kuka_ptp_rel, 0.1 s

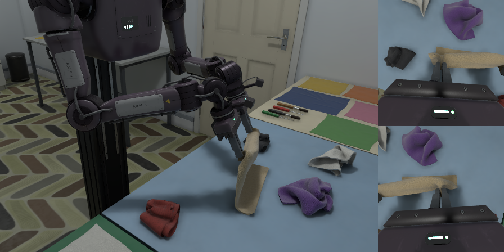R joints 13 4 -42 96 -3 -80 28, 500 41 944, 41 13 -90, 30 -95 0, 4. L joints -11 22 -16 119 -8 -83 50, 447 207 943, 41 13 -90, 30 -95 0, 4. Torso joints 860. Base. Camera 853 -688 1425, -53 72 -45, 80 60 2

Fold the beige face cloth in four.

R: PTP_REL {A1 -1.33, A2 0.67, A3 -0.17, A4 0.36, A5 0.07, A6 0.14, A7 0.11}
R: GRIP(0.0)
L: PTP_REL {A1 -0.98, A2 0.87, A3 -1.14, A4 -0.38, A5 0.61, A6 0.91, A7 0.85}
L: GRIP(0.0)
